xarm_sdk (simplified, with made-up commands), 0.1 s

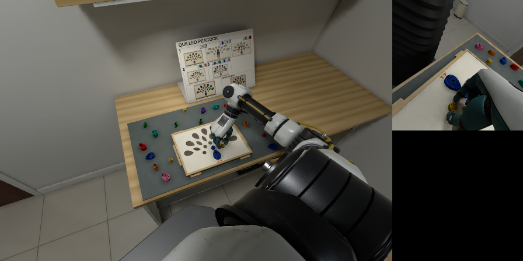R 304 -423 34, -17 1 -99, 8 100 0, 11, tips 15 28 125, 16 63 126, 7 44 69, -10 41 62, -22 40 56. Base. Head -40 52. Camera 55 -54 700, 45 -40 -80, -65 -76 1
arm.set_servo_cartesian([303.7, -423.1, 34.0, -179.8, -9.9, 175.6])
arm.set_gripper_position(96)
arm.move_thumb(15.5, 28.0, 124.8)
arm.move_index(15.5, 63.3, 126.0)
arm.move_middle(6.7, 44.2, 69.4)
arm.move_ring(-9.9, 41.4, 61.8)
arm.move_little(-21.6, 39.6, 55.8)
base.move(0.0, 0.0, 0.0)
head.move(-40.4, 52.1)

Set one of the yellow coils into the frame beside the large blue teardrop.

arm.set_servo_cartesian([303.6, -423.0, 33.6, -179.8, -9.9, 175.6])
arm.set_gripper_position(149)
arm.move_thumb(15.4, 24.2, 123.8)
arm.move_index(14.8, 67.3, 125.7)
arm.move_middle(6.7, 44.2, 71.4)
arm.move_ring(-9.9, 41.3, 63.9)
arm.move_little(-20.6, 38.6, 57.8)
